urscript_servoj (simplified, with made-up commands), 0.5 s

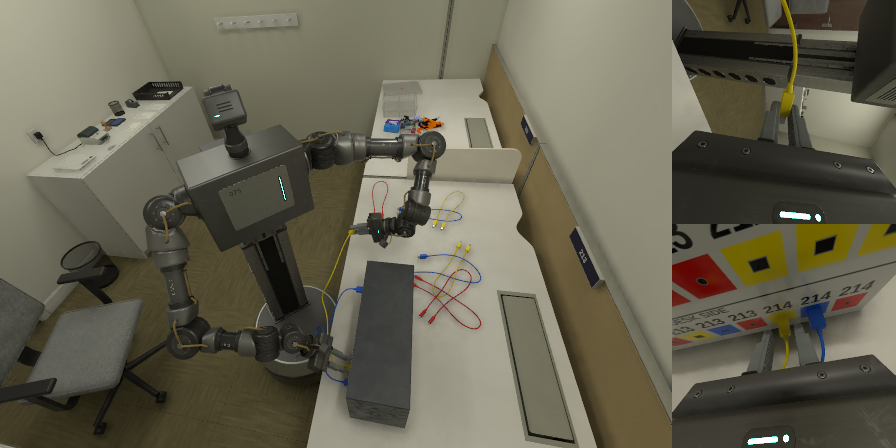R joints 35 20 -66 90 -22 -38 -128, 544 13 63, 50 54 -68, 73 -68 0, 29. L joints 80 68 -125 116 -55 52 -105, 181 306 216, -68 -68 -28, -32 -7 95, 13. Torso joints 810. Base. Camera 924 -139 1127, -63 31 -71, 52 85 -9
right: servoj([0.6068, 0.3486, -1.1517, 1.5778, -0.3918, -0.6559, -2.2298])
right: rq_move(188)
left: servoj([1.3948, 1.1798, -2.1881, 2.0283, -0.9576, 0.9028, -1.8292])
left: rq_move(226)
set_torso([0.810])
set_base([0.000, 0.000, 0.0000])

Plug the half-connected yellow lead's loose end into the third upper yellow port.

right: servoj([0.6552, 0.5660, -1.0640, 2.0159, -0.6928, -0.7393, -1.9361])
left: servoj([1.4605, 1.0877, -2.0556, 2.0457, -0.9388, 0.9649, -1.5602])
left: rq_move(255)
set_base([0.000, 0.000, 0.0004])
